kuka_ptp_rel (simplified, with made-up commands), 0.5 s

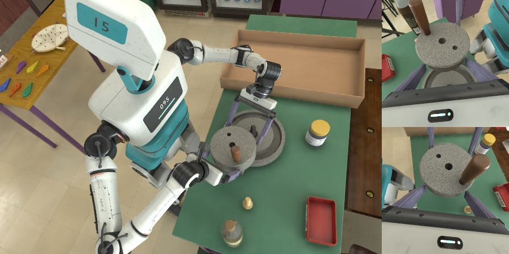R joints 70 47 -66 126 -91 69 -10, 374 -29 175, 7 58 -81, 100 -9 2, 128. L joints 42 45 -27 116 -82 95 -40, 388 124 180, -8 -63 -77, -99 10 2, 128. Torso joints 398. Base. Camera 621 -327 1083, -41 35 -84, 83 54 -18

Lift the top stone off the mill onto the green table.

R: PTP_REL {A1 -8.64, A2 17.38, A3 2.87, A4 3.59, A5 5.89, A6 -5.20, A7 -14.28}
L: PTP_REL {A1 2.10, A2 -10.58, A3 -10.71, A4 0.15, A5 -10.57, A6 -4.34, A7 6.01}
